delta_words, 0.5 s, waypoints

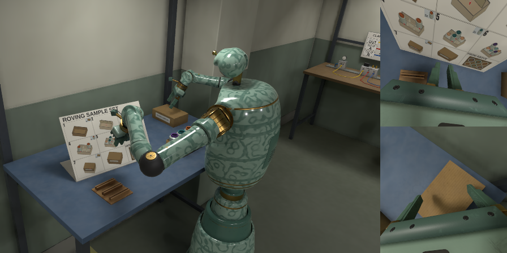R -56 817 1999, -50 86 -9, -17 1 99, 110. L -260 769 1349, -35 87 36, 72 0 70, 18. Base. Camera 937, 4 44 90, 100 -9 0

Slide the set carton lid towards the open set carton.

R right 4 down 45 away 3 tipaway 1 open 1 L right 0 B500500500
